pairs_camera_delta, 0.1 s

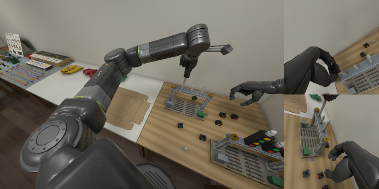R 481 30 486, -3 70 72, -46 -64 61, 31, tips 14 23 124, 24 70 125, 6 70 125, -10 40 66, -22 39 59. L 246 -115 528, 4 69 72, -38 68 -63, 22, tips 15 -28 125, 24 -64 126, 6 -65 125, -10 -43 56, -22 -42 51. Base. Head 40 43. Camera 587, -5 -69 -73

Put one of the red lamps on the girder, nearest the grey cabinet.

R: position x=+0 y=+0 z=+0 grip=+1 thumb thumb_x=+0 thumb_y=+0 thumb_z=+0 index index_x=+0 index_y=+1 index_z=+0 ring ring_x=+0 ring_y=+0 ring_z=+0 little little_x=+1 little_y=+0 little_z=+0 | L: position x=+0 y=+3 z=+4 rotation rx=-0.1 ry=+0.3 rz=-0.1 grip=-15 thumb thumb_x=+3 thumb_y=-21 thumb_z=-6 index index_x=-2 index_y=+11 index_z=-4 middle middle_x=+0 middle_y=+9 middle_z=-4 ring ring_x=+0 ring_y=+1 ring_z=+1 little little_x=+0 little_y=+0 little_z=+0 | base forward=+0 left=+0 turn_left=+0.0 | head pan=-0.1 tilt=+0.0
